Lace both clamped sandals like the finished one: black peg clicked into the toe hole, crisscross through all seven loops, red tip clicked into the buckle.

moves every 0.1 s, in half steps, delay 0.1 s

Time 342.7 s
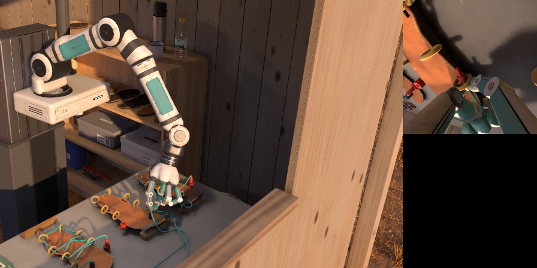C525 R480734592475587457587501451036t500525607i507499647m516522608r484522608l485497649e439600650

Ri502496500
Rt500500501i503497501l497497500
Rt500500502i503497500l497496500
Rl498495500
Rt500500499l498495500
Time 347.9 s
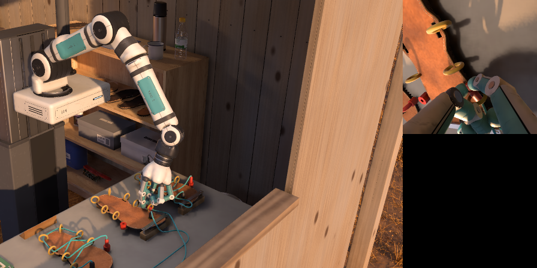C525 R472732595469593480589521460037t500525606i508498647m516522608r484522608l490497649e434598645

R491494494520480503500
R492494496520480503500
R491494494518480502500
R490496492516478501500
R490496490514478500500
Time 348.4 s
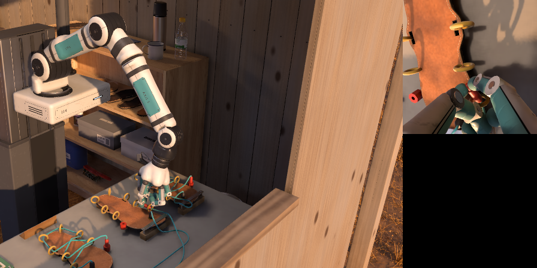C525 R470731594469595491594529482037t500525606i508498647m516522608r484522608l490497649e432599642

R490498490515478497500
R490498490513476498500
R491496491509474499500
R493496493506472501500
R494496495503472500500
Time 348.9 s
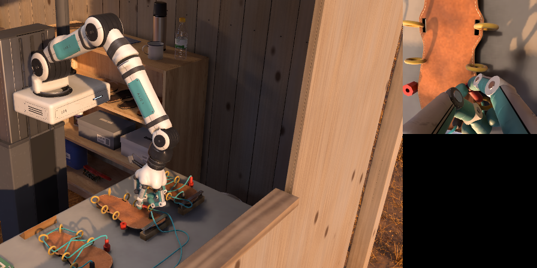C525 R468731591472596495596528507037t500525606i508498647m516522608r484522608l490497649e430598640

R495498493503472500500
R494498492504472499500
R490498490504472499500
R485498486504472495500
R480500482505470489500
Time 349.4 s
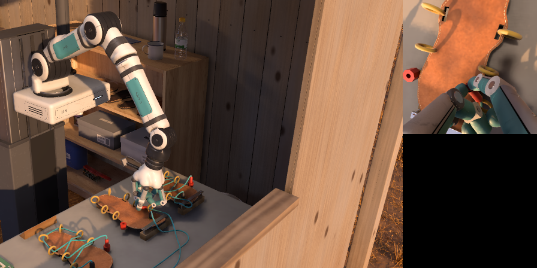C525 R467731589474596491590528533037t500525606i508498647m516522608r484522608l490497649e429596640

R478500479505470487500
R477500477506472488500
R478500476505472489500
R482504481506474491500
R493508493
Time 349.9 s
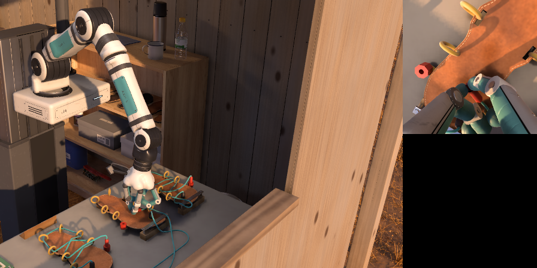C525 R462732583486599491581516557037t500525606i508498647m516522608r484522608l490497649e422593637

R501508502
R502504503
hold
Rt500500499i498499499l506501497
Rl505501497
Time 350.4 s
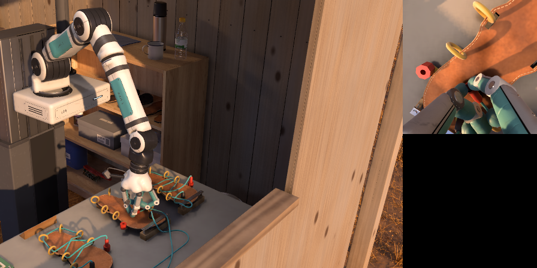C525 R462733583488599491579515560037t500525606i509498647m516522608r484522608l490497648e423594636

Rt500499500i503498500l497499500
Rt500500501i503498500
Rt500500502i503498500l496499501
Ri503499500l495499502
Rt500500502i503500500
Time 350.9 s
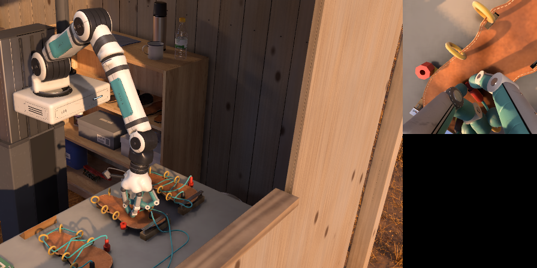C525 R462733583488599492579515560037t500525606i512496647m516522608r484522608l489496648e423594636

Rt500500502l497499502
Ri501500500l499500501
Rt500500499l500500501
Rl501500500
hold
Rt500500499
Rl500500501
Rt500500501l499500501
Rl498500501
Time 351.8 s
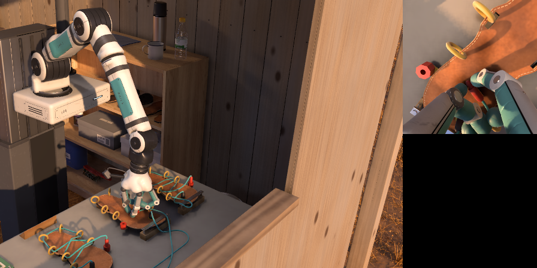C525 R462733583488599491579515560037t500525607i514496647m516522608r484522608l489496649e423594636

R497498502t500500502
Rt500500502l496500500
R497496500l496499500
Rt500500499l498499500
Rt500499499l500499499
Rl498499500
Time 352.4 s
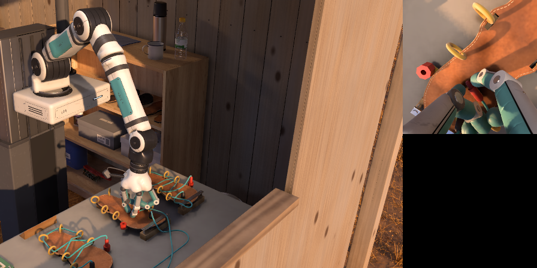C525 R462732583488599492579515560037t500525607i514496647m516522608r484522608l486496648e423594636

Rt500500499i501499500l497499500
Rl497499500
R501498502t500500501
hold
Rt500500502l500500499
Rt500500502
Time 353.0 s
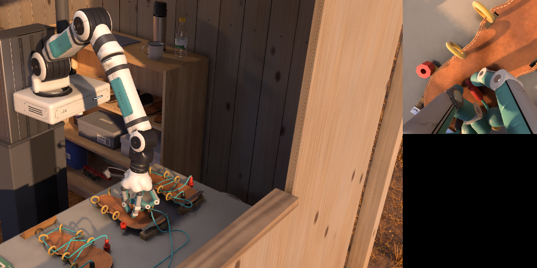C525 R462732583488599492579515560037t500525607i515495647m516522608r484522608l483495648e423594636

Rl501500499
Rt500500499l501500499
Rt500499499
hold
Rt500500499
hold
Rt500501500
Rt500500501
Rt500500502
hold
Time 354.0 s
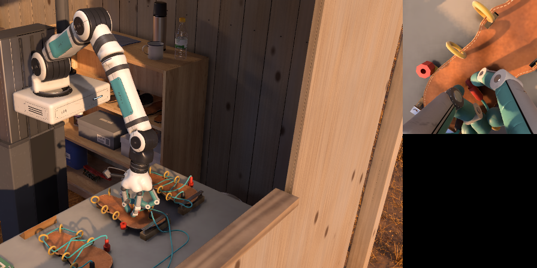C525 R462732583488599492579515560037t500525608i515495647m516522608r484522608l485495647e423594636

hold
R507498507504500492500t500500499
R515496514510500486500t500499499
R518496519512500482500
R519496516510500483500t500500499
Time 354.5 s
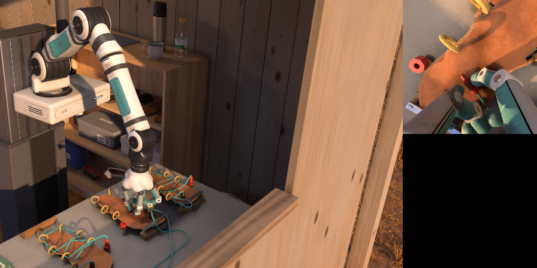C525 R465732585496600497579505561037t500525607i515495647m516522608r484522608l485495647e422593636

R511500509508502490500
R502506503t500500501
R498506501502500499500
Rt500500502
Rt500500502
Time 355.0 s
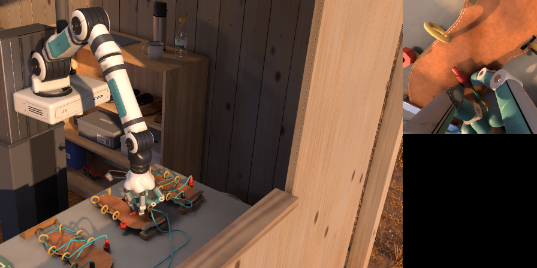C525 R467733587500600500580499560037t500525608i515495647m516522608r484522608l485495647e421593635

R497498502
Rt500500499i496501500l503501500
hold
Rl503501500
Rt500500499i496501500l503501500
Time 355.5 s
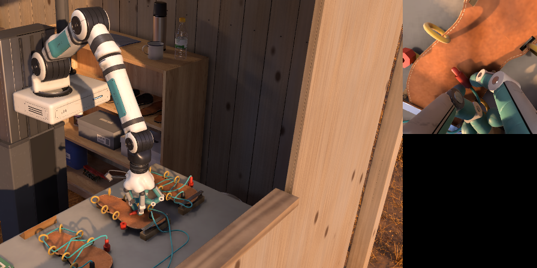C525 R467733587500600500580499560037t500525607i513496647m516522608r484522608l487496647e421593635

Rl504501500
Rt500500501i497501500
Ri497501499
Rt500500502i496501499
Ri495502498l503501499
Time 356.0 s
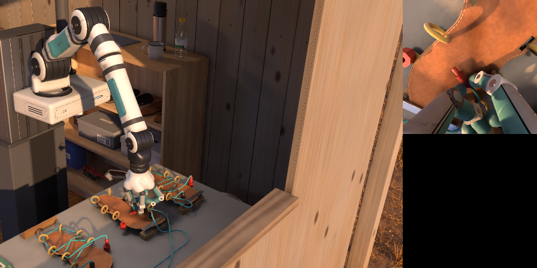C525 R467733587500600500580500560037t500526608i512496649m516522608r484522608l488496648e421593635

Ri494502497
Rt500499499i492502496l504501499
hold
Ri492501496l505500499
hold
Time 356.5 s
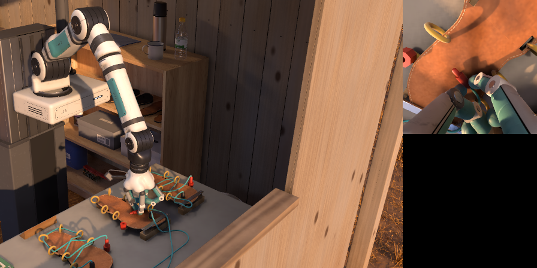C525 R467733587500600500580500560037t500525607i510497648m516522608r484521608l488497649e421593635

R498500501
R498498501
R498494501
R498490501
hold
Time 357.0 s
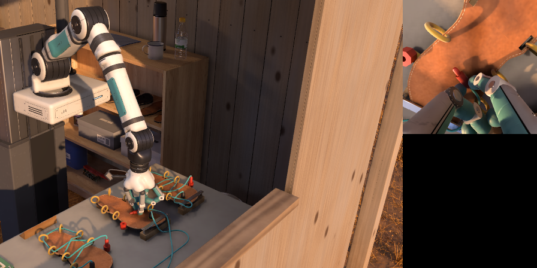C525 R467732587500600500580500560036t500525607i509498647m516522608r484522608l487496650e421592636

hold
hold
R494498492503518498500
R490496482508536497500
R487496478508544497500
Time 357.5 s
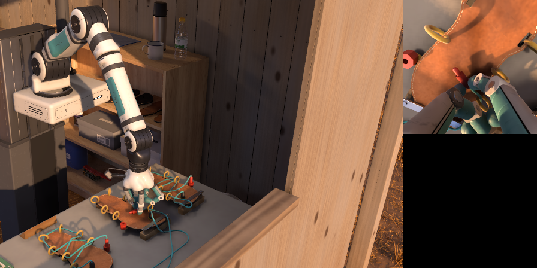C525 R466731585502600503587497550036t500525607i509498647m516522608r484522608l487496650e420593634

R485498479507544495500
R483498480508544494500
R482498478508542494500
R482498478507542493500
R481498479504544492500
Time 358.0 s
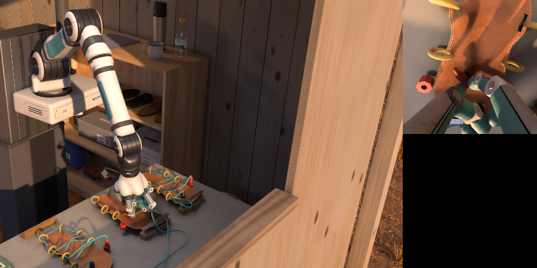C525 R463731580508599508598491515036t500525607i509498647m516522608r484522608l487496650e417594631

R479496481504544492500
R480496482504540492500
R488498489504524495500
hold
hold
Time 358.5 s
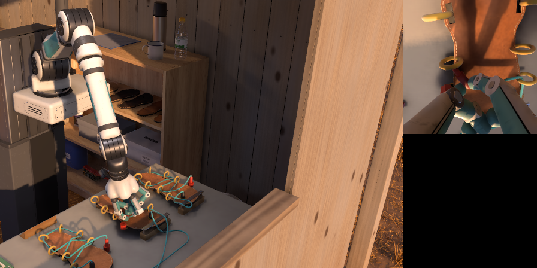C525 R459731576516598508598486484036t500525607i509498647m516522608r484522608l487496650e412593628

R498498501
R497498502500502500500
R493498500504508499500
R489498498510514498500
R485500496514518495500
R483502497514518495500
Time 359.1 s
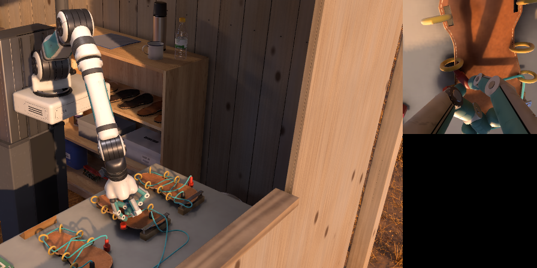C525 R458731575517598511596486476036t500525607i509498647m516522608r484522608l487496650e410594626

R486500498515518497500
R490500497519518499500
R490502497520518498500
R490504497520518498500
R488502496520518498500
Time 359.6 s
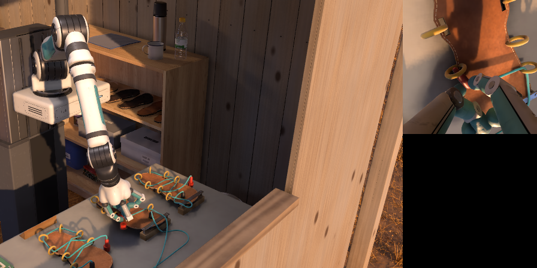C525 R456732575522595522591488460036t500525607i509498647m516522608r484522608l487496650e408598622

R487502499519518496500
R481504501520518491500
R477504506521516488500
R483502504513510491500
R495500503505504497500
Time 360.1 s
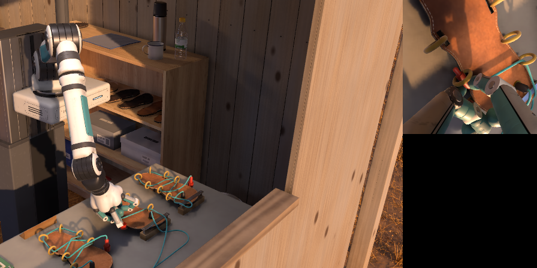C525 R451733575533587536582493443036t500525607i509498647m516522608r484522608l487497650e403603616

hold
R500498503t500500499i497499499
Ri496498498l505500498
Ri495497498
hold
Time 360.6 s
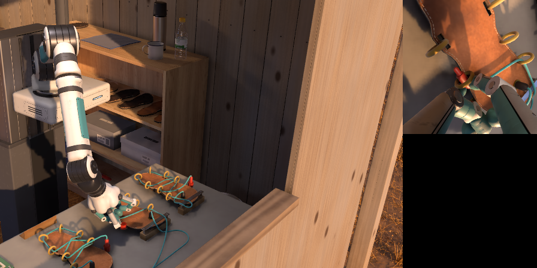C525 R451733575534586537581493442036t500525606i509498647m516522608r484522608l487496650e403604616

Rt500500501i493496497l504500499
Rt500500502
hold
hold
Rt500500502i504499500l497498500
